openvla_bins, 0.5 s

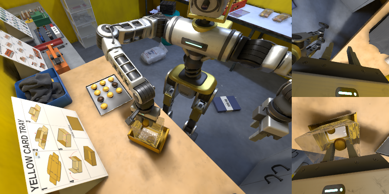R 3 114 640, 5 61 79, -89 -33 31, 36. L 379 121 491, 4 61 79, -47 71 -53, 44. Base. Camera 689, -4 -62 -79

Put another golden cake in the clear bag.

128 139 148 128 128 128 83 128 128 128 128 128 128 102 128 128 128
